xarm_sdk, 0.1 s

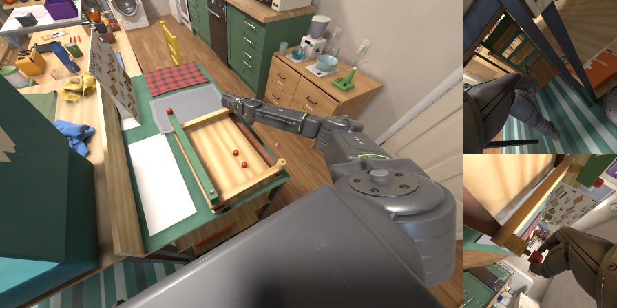R 694 -332 950, 84 -49 -26, 48 87 -9, 10, tips 13 23 104, 13 54 105, 5 38 53, -8 35 47, -18 35 43. L 141 320 720, 0 0 -100, -100 0 0, 81, tips 13 10 103, 18 -89 104, 3 -90 105, -11 -90 102, -24 -88 86. Base. Camera 115 -33 1437, 50 -26 -83, -47 -88 0
right.set_servo_cartesian([694.2, -332.0, 950.1, -160.8, 74.1, 169.8])
right.set_gripper_position(108)
right.move_thumb(12.9, 23.1, 104.2)
right.move_index(12.6, 54.3, 105.2)
right.move_middle(5.5, 37.7, 52.8)
right.move_ring(-8.0, 35.4, 47.0)
right.move_little(-18.3, 34.7, 42.6)
left.set_servo_cartesian([140.8, 319.7, 719.7, 179.8, 0.1, -90.0])
left.set_gripper_position(850)
left.move_thumb(12.7, 10.3, 103.3)
left.move_index(17.7, -89.0, 104.3)
left.move_middle(3.3, -89.5, 105.3)
left.move_ring(-10.6, -90.1, 102.1)
left.move_little(-23.7, -87.9, 85.8)
base.move(0.0, 0.0, 0.0)

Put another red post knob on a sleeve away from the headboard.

right.set_servo_cartesian([693.7, -332.4, 947.8, -160.8, 74.1, 169.8])
right.set_gripper_position(0)
right.move_thumb(13.8, 33.5, 101.3)
right.move_index(14.3, 45.1, 102.5)
right.move_middle(5.5, 37.7, 52.7)
right.move_ring(-8.1, 35.5, 46.8)
right.move_little(-17.8, 33.9, 43.3)
left.set_servo_cartesian([140.8, 319.9, 719.6, 179.9, 0.0, -90.0])
